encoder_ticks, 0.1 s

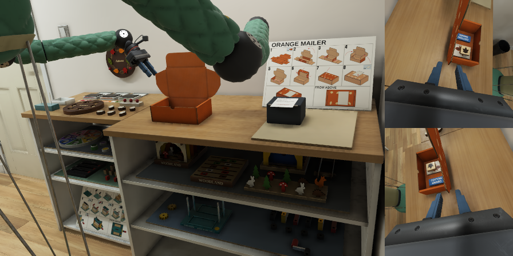R joints 39 29 -31 73 80 -89 -74, 879 -233 181, -7 64 -77, 100 6 -4, 32. L joints 44 34 -51 83 86 -69 -56, 853 124 182, 3 -64 -77, -100 -7 3, 33. Torso joints 916. Base. Camera -278 -783 400, 80 51 -33, 50 -86 -9
2491,2377,1698,2881,2955,1038,1207,32,2551,2435,1463,2992,3023,1264,1412,33,916,0,0,2048

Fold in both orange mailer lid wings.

2490,2376,1697,2881,2952,1042,1206,32,2551,2432,1462,2989,3021,1265,1411,33,916,0,0,2048
